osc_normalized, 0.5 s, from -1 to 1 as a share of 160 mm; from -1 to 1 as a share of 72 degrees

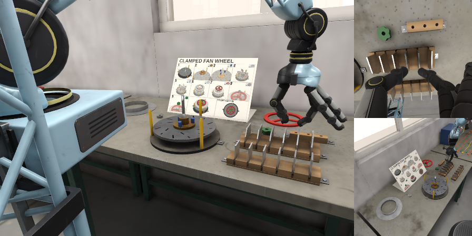R 528 -502 119, 0 0 -100, -33 -94 0, 24, tips 0 -25 176, 30 124 157, 0 23 178, -30 122 160. Base. Camera -235 -378 400, 88 31 -35, 31 -95 -6

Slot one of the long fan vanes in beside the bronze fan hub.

[-0.046, -0.325, -0.089, 0.004, 0.001, 0.098, 0.68, 0.000, 0.000, 0.000, 0.000, 0.000, 0.000, 0.000, 0.000, 0.000, 0.000, 0.000, 0.000, 0.000, 0.000, 0.000]
